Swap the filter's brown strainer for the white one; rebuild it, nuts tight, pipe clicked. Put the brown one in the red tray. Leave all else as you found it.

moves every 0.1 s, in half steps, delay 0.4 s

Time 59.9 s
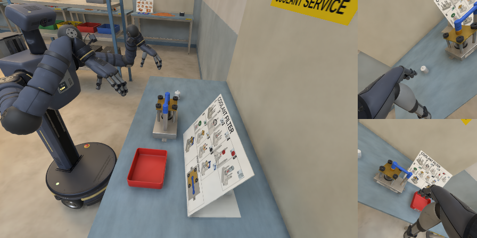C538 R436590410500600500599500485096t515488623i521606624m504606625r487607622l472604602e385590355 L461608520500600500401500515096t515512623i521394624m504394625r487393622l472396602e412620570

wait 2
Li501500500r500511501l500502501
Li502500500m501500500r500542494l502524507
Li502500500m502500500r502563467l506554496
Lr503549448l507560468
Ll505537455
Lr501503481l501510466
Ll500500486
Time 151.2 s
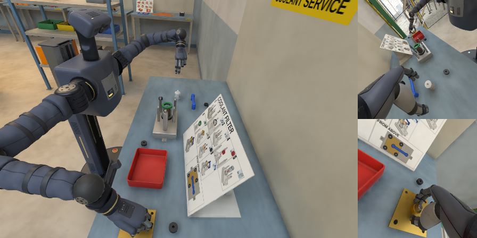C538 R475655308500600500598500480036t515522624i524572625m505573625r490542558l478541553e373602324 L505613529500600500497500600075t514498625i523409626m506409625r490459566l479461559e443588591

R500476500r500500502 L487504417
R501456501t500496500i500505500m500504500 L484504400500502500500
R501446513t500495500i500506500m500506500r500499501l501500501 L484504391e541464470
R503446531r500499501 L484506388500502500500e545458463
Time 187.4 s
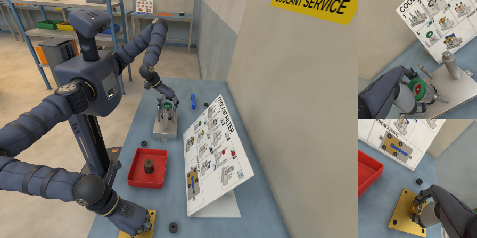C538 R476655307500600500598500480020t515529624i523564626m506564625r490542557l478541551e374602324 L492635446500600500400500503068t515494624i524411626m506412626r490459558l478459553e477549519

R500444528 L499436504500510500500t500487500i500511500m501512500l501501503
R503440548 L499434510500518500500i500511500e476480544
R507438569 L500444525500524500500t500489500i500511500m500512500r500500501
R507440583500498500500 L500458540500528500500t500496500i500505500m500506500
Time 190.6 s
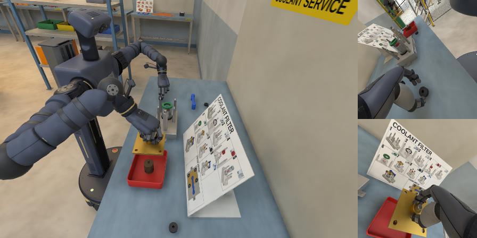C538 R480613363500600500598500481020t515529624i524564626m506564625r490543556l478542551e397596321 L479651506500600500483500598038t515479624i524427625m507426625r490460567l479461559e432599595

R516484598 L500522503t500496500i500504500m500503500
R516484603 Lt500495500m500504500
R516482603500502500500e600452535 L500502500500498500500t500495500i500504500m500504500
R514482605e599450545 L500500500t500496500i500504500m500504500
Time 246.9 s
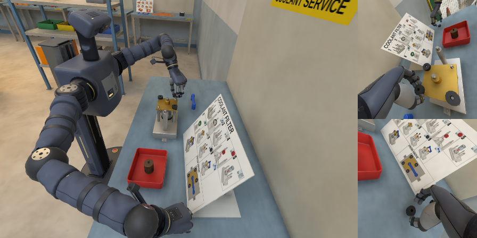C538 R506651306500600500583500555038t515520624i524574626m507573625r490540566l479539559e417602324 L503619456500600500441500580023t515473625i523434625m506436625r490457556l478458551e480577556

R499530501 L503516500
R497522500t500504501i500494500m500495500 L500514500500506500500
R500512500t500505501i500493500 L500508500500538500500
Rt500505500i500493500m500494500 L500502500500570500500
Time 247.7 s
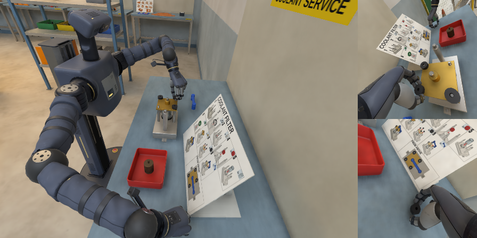C538 R505657306500600500584500555031t515523625i524569626m507570626r490540566l479539559e416604324 L503623456500600501451499587023t515473625i523434625m506436625r490457556l478458551e480580557

Rt502515496i499493498m499496498r500500497l500500498 L500500500499594501500i499509498m500508497
Rt502517496m499496498 L500500500499552501500
R499498501t501515497i499493498r500500497l501500497 Lt500483495i499508498
Ri499492498m500495498r500500497 Lt500485496i499507498m501506498
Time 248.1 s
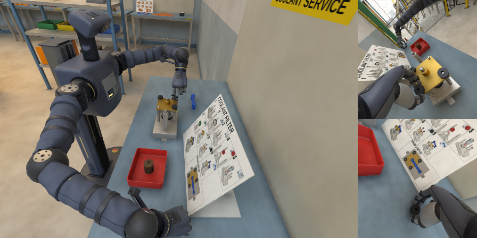C538 R506657307500600500584501555024t515525625i524564626m507564626r490540566l479539559e416604324 L503623456500600500518500598022t515472624i523434625m506435625r490457556l478458551e486594551

Rt501514496m500494497r500500497l501500498 Lt500489497i499505498m501505498
R499492501500498500500i498491497r500500497l500500498e501490499 Lt500493498i500503499m500503499
R499472501500496500500t501515496r500500497l500500498 L499500501t500499500i500501500m499501500
R496454507500494500500l500500498 L494500508t500501500i500499500m499499500
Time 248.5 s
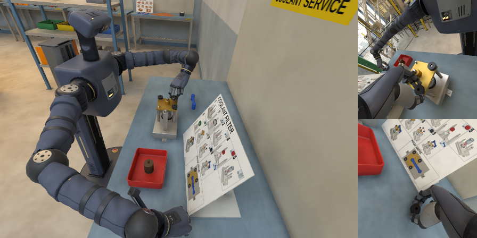C538 R505657306500600500584500555022t515527625i524564626m506565625r490540563l479539557e416604324 L503623456499600500558501581022t515472624i523435625m506436625r490457556l478458551e490598542

R490448521500488500500t501516496m500494498r500501497l500501498 L486498528t500502500i500498500m500498500
R483446537500484500500 L484498547t500503500i500496500m500497500
R475446557500480500500l500501499 L494498557t500506500i500493500m500497499r500501501l500501501
R470446572500478500500t502517495i499491497r499501499l500501499 L516500552i500496500m501501498r500500503l500500503e486498531
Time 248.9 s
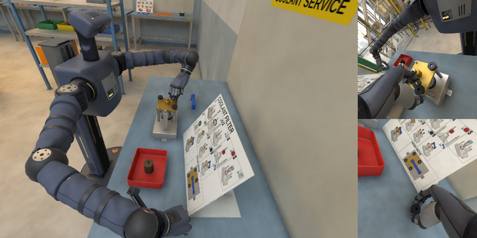C538 R505653307500600500582500557022t515527625i524564626m506564625r490540559l479539554e416602324 L503623456500600500558500582024t515473625i524434625m506435626r490457556l478458551e490597543

R467448578500476500500t502518495i499490497m500493498 L538502535i500498500m501504497r500501504l500501504e494492511
R466452579501474501500r500501499l500501499 L552502513r501503505l501503504
R466454579501474501500m500492497r500502499 L555500484m499503499r500502505l501502504
R466452579501474501500 L548502463i500499500r500501505l501501504
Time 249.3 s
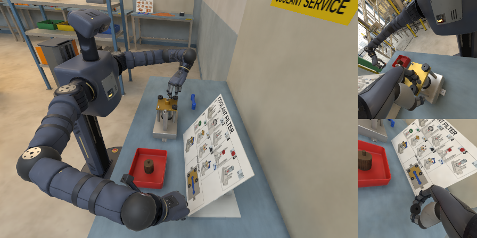C538 R502643314500600500576500565022t514527624i524564626m506564625r490541557l479541552e412600323 L501622463500600500558500581035t515477624i524429625m506423627r490457556l478458551e487598549

R465452581501474501500 L528502452
R465450581503474500500e492488500 L506500452i500498501m500499501r500500502
R463450582503474500500e494488500 L479502459i500495501m500499501
R465452578501476501500e501486501 L458502472i501492502
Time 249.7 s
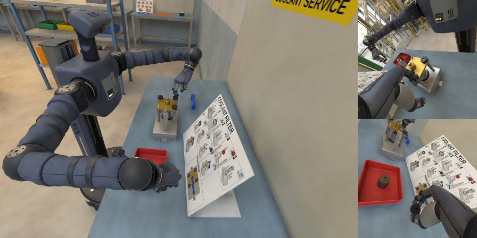C538 R494632331500600499562501578022t514527624i524564626m506564625r490542556l478542551e406598322 L510622467499600500558501581036t515480624i524427625m507429624r490460562l478461556e488597548

R466456571501478501500 L445502490i502489502
R470462561501482501500 L442502513i503489502
R477470545500486500500 L455500534i502496500
R489482528500492500500 L476500544i500502500
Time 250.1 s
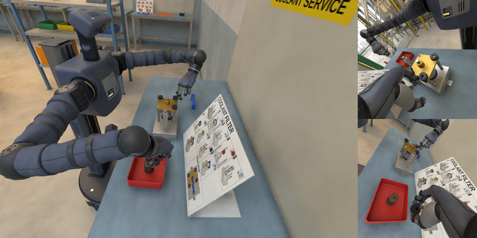C538 R487621349501600499546500589022t514527624i524564626m507564625r490543556l478542551e404596322 L513622457499600500558501582034t515480624i522434624m506427625r490460566l479461559e491597540

L497502548500500500500
R501500501 L516500544i500504499e486500531
L535500533m499505499e494492511
L550502513m499506499
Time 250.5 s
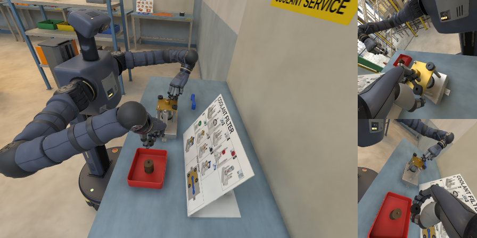C538 R480613362500600499533501594022t514527624i524564626m507564625r490543556l478542551e405594322 L502623459500600500558500582041t515480624i524423626m506426626r490460566l479461559e489598545

L558502484m499505499
R503502497 L551502460
L530502450m499499500
L503500452m500498500
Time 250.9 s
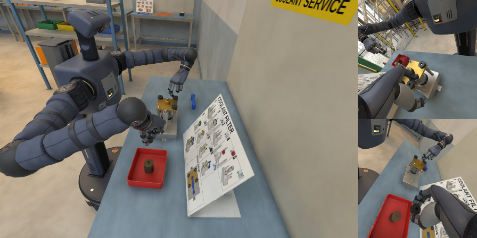C538 R480613363500600499532500595022t514527624i524564626m507564625r490543556l478542551e405594322 L504623468500600500558500581039t515480624i524427625m507424626r490460566l479461559e486598551

L476500459i500495501
L459502470i500492502m500498501
L445502487i502486503
L439500510i503484503m500499500e490502530
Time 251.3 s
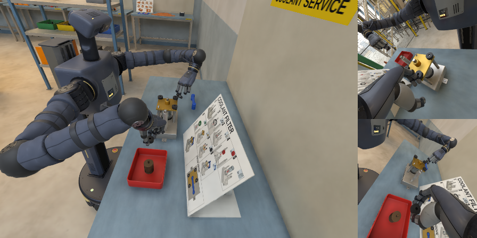C538 R481613363500600500532500595022t514527624i524564626m507564625r490543556l478542551e406594322 L514623462499600500558500582035t515480624i524431624m506429625r490460566l479461559e490597543

Rt503518495 L448500535i503491501e483496545
L473498547i501501500e483500542
L499502549i500505499e483506540
L517502542m500503500
